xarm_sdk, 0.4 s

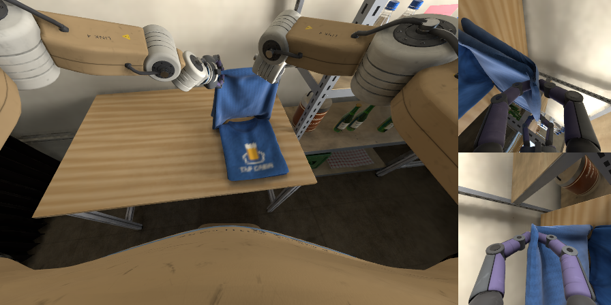R 671 -184 323, 80 -35 -48, -53 -6 -84, 2, tips 0 -11 144, 0 7 144. L 639 27 325, 82 -31 -48, 53 7 85, 2, tips 0 11 144, 0 -8 143. Base. Head 0 57. Camera 89 0 644, 54 0 -84, 0 -100 0
right.set_servo_cartesian([671.2, -184.4, 323.2, -119.6, -13.7, -106.0])
right.set_gripper_position(11)
right.move_thumb(0.0, -11.2, 143.9)
right.move_index(0.0, 7.1, 143.6)
left.set_servo_cartesian([639.3, 27.3, 325.1, 119.7, 12.8, 76.3])
left.set_gripper_position(15)
left.move_thumb(0.0, 11.0, 143.9)
left.move_index(0.0, -7.7, 143.3)
base.move(0.0, 0.0, 0.0)
head.move(0.0, 57.3)

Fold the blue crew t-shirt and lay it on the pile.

right.set_servo_cartesian([656.0, -187.5, 319.1, -121.1, -14.4, -105.4])
right.set_gripper_position(0)
right.move_thumb(0.0, 8.6, 133.6)
right.move_index(0.0, -20.1, 127.2)
left.set_servo_cartesian([623.9, 24.3, 320.7, 121.7, 13.3, 76.8])
left.set_gripper_position(0)
left.move_thumb(0.0, -9.5, 132.8)
left.move_index(0.0, 20.0, 126.5)
